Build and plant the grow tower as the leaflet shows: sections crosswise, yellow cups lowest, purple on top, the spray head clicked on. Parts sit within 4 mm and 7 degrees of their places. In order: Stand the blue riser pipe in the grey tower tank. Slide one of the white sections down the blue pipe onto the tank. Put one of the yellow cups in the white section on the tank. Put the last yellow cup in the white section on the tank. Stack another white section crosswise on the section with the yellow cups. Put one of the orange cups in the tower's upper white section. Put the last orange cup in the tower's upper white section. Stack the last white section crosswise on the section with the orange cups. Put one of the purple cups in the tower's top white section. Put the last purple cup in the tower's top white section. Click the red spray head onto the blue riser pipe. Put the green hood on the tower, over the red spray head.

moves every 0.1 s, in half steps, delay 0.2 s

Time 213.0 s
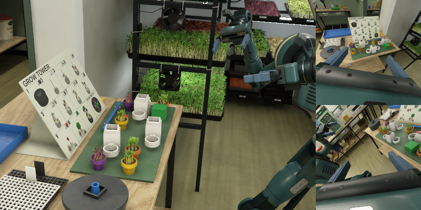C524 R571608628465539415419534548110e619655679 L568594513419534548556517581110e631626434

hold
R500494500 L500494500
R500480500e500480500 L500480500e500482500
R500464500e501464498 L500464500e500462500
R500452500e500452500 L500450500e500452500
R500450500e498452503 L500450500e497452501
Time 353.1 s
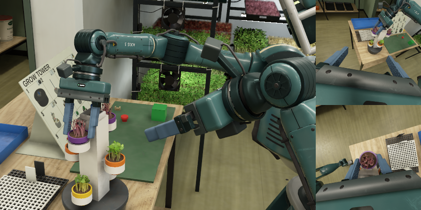C524 R458614455491590458403501522049e513582532 L508574400435556552563500578110e575603337

hold
hold
R500500500500500500507
hold
hold
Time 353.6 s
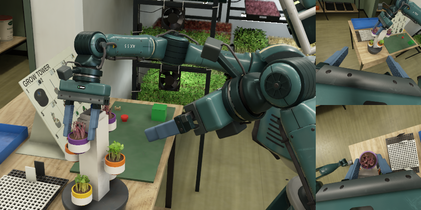C524 R458615455491590458403501522049e513582532 L508574400435556552563500578110e575603337

hold
R500498500
R502482508
R502464515
R500454523500504500500
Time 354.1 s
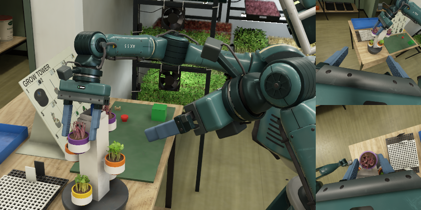C524 R458614455491590458403501522056e513581533 L508574400435556552563500578110e575603337

R491454525500508500500
R474462526497514501500
R456468525494522501488
R439478526492530502500
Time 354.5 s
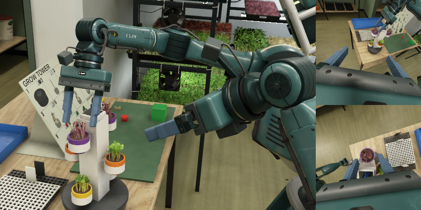C524 R457605460490590458403501526056e514577534 L508574400435556552563500578110e575603337

R432484526492534505500
R432492530491536506500
R435498537491536506500
R448510553491536506500
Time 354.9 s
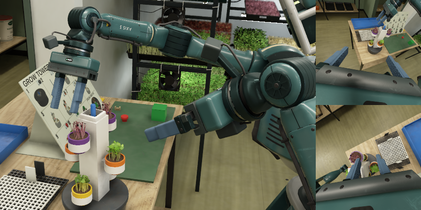C524 R445601465479588457411501546044e514576532 L508574400435556552563500578110e575603337

R465518568492536505500
R485526585494536506500
R499532596493536507500e524510609
R515538601493532507500
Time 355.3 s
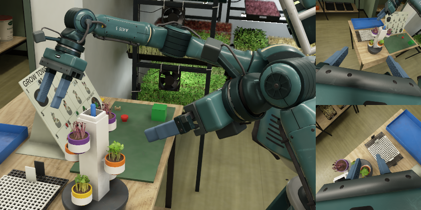C524 R435603477465584459426502567044e515578543 L508574400435556552563500578110e575603337

R524540602494528506500
R531542597497522505500
R535542595498520503500
R537542596498520503500
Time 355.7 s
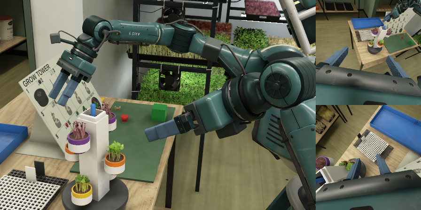C524 R438611498452581465443501582044e523582566 L508574400435556552563500578110e575603337

R537542596498522503500
R538542594498520503500
R539542597498520503500
R539540597499520506500
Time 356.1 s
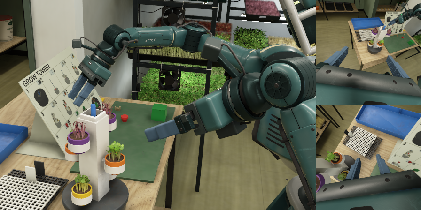C524 R445620518445579472456501590044e535587582 L508574400435556552563500578110e575603337

R539542597499520506500
R537542596500520504500
R536542598498522503500
R537540596498522503500e570512534
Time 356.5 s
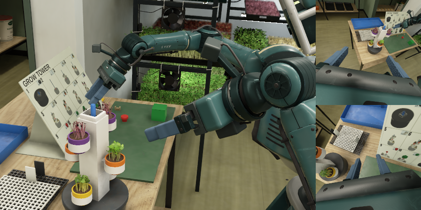C524 R453628538438576480469500595044e550592594 L508574400435556552563500578110e575603337

R539542597500520504500e577510531
R538540594501520506500
R537542596500520504500
R539540597499520506500
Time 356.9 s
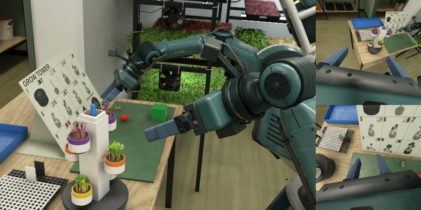C524 R460637559433574489484500599044e566595601 L508574400435556552563500578110e575603337

R539540600499522506500
R539540597501520506500
R539542597501520506500
R538542594501520506500
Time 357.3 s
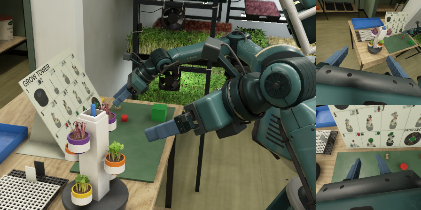C524 R468645579429571499500501600044e579596604 L508574400435556552563500578110e575603337

R537538589500520504500
R530532577501516503500
R525526565501514503500
R519520549501512503500
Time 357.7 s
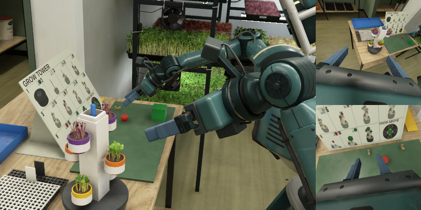C524 R476653598427568509513501599044e588596604 L508574400435556552563500578110e575603337

R516514536501508503500
R507508519
R503504507
hold
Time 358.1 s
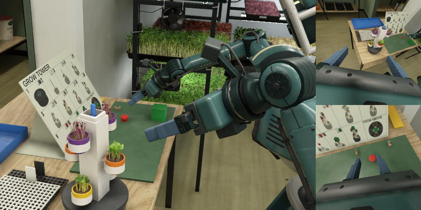C524 R480657608427566515520501598044e591596604 L508574400435556552563500578110e575603337

hold
R494512501
R487526502
R481542504
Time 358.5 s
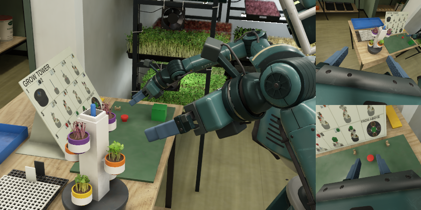C524 R479658608427566515520500598044e590596604 L508574400435556552563500578110e575603337

R475550506
R475552506
R475550506
R478542505
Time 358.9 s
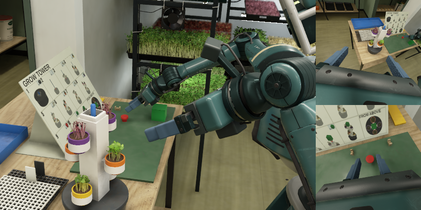C524 R475668609427566515520501598044e582598604 L508574400435556552563500578110e575603337

R482534503
R487524502
R492518502
R494508501
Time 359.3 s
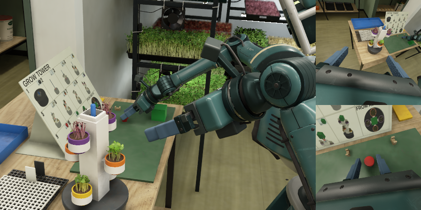C524 R471675610427566515520500598044e575600603 L508574400435556552563500578110e575603337

hold
R500500500
R500500500500500500477
hold
hold
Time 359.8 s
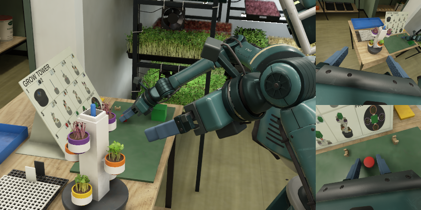C524 R470676610427566515520500598044e574600603 L508574400435556552563500578110e575603337

hold
hold
hold
hold
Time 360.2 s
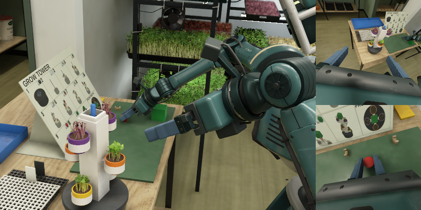C524 R470676610427566515520500598028e574600603 L508574400435556552563500578110e575603337

R500500500500500500490
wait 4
R500480500
R500460500
R500444496
R500440486
R496434465500498500500
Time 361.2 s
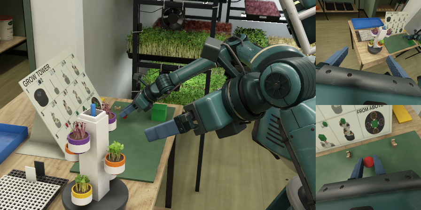C524 R470670610427566515520500598028e577599603 L508574400435556552563500578110e575603337

R495432443500494500500
R495432424500492500500
R493434413500492500500
R493440406500494500500
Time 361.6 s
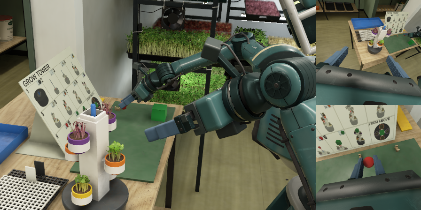C524 R470656599426566512517500599028e581597604 L508574400435556552563500578110e575603337

R491444405500492500500
R494444404500492500500
R494444404500492500500
R493444401500492500500e459486493 Le498500499
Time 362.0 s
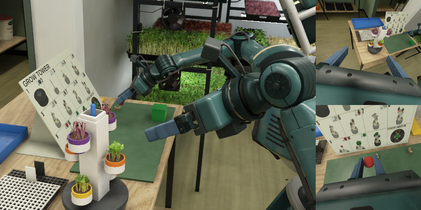C524 R468644580426567509512500599028e578596604 L508574400435556552563500578110e575603337

R493446406500492500500
R492442403500492500500
R494446404500492500500
R492444403500492500500
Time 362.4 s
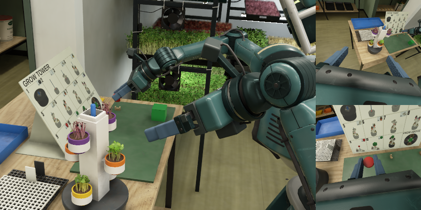C524 R467632560426567505506500600028e569594602 L508574400435556552563500578110e575603337

R494444404500492500500e438472475
R494444404500492500500e437466473
R494444404500492500500e436466467
R492444403498492499500e434466462
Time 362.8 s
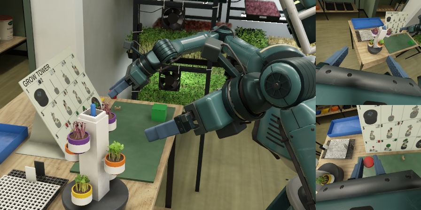C524 R466620540425567501501500600028e556589597 L508574400435556552563500578110e575603337

R493446406500492500500
R494444404499492502500
R495446402500492500500
R495446402500492500500
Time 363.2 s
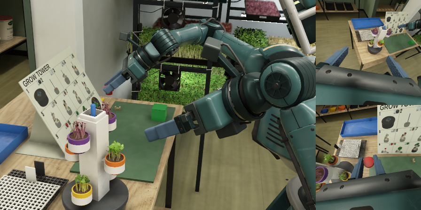C524 R465609519426567496495500600028e542582587 L508574400435556552563500578110e575603337

R493446401500490500500e448454432
R493450401499492502500
R493452401499492502500
R494460400500492500500
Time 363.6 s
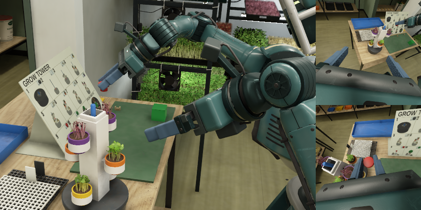C524 R464598499426567491489500599028e531573573 L508574400435556552563500578110e575603337

R495466402500492500500
R495478410500492500500
R495488421499494502500
R495500440499496502500e485488453
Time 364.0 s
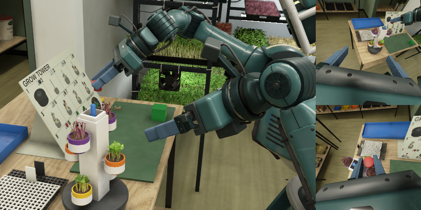C524 R463591479427567487483500599028e523568557 L508574400435556552563500578110e575603337

R497508456499496502500
R499516476
R500524493
R500516500
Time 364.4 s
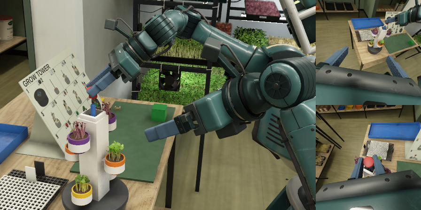C524 R462592469427566485481500598028e520567549 L508574400435556552563500578110e575603337

R500506500
hold
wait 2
R500504500
R500506500
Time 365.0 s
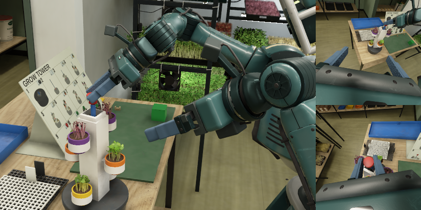C524 R462594469427566485481501598028e520568550 L508574400435556552563500578110e575603337

R500510500
R500510500
R500510500
R500510500
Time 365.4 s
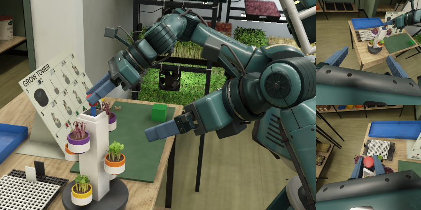C524 R462596469427566485481501598028e520568550 L508574400435556552563500578110e575603337

R500510500
R500510500
R500508500
R500508500
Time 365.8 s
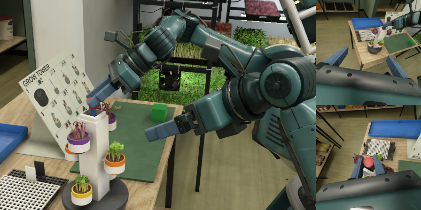C524 R462598469427566485481501598028e519569550 L508574400435556552563500578110e575603337

R500508500501500498500
R500500500500500500500
hold
R498500499500500500500
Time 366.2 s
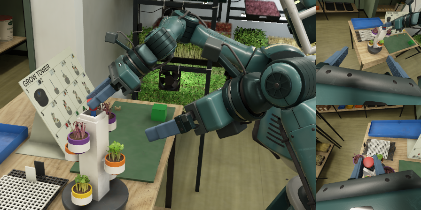C524 R463598469427566485481501598028e519569550 L508574400435556552563500578110e575603337

R500500500
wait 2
R500506500501500498500
R498510499
R498516499
R497520501
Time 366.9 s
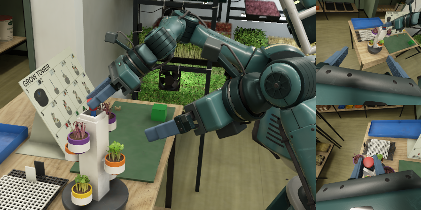C524 R462598469427566485481500598028e519570550 L508574400435556552563500578110e575603337

R497526501
R497530501
hold
hold
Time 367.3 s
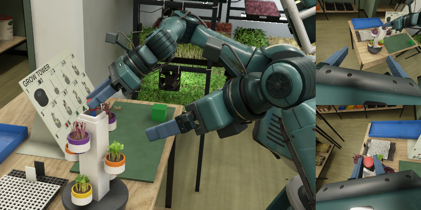C524 R462598468425565485481501598028e519570550 L508574400435556552563500578110e575603337

R496522502
R497516501
R497510501
R499506502
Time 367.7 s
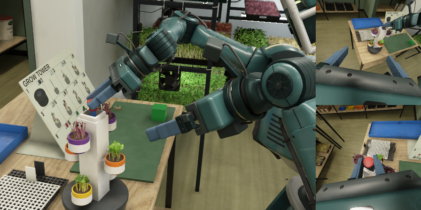C524 R462599469426565485481500598028e519570550 L508574400435556552563500578110e575603337

R500504500
R500502500
hold
hold
R499502502500500500500
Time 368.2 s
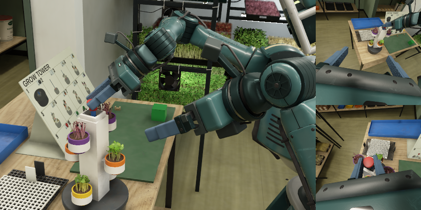C524 R462599469427566485481500598028e519570550 L508574400435556552563500578110e575603337

hold
hold
R497502501
hold
hold
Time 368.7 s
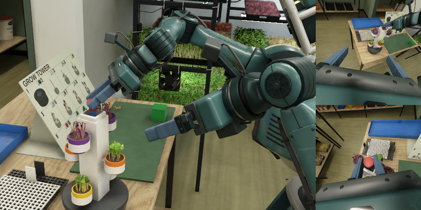C524 R462599469427566485481500598028e519570550 L508574400435556552563500578110e575603337

R500502500500500500512
hold
hold
hold
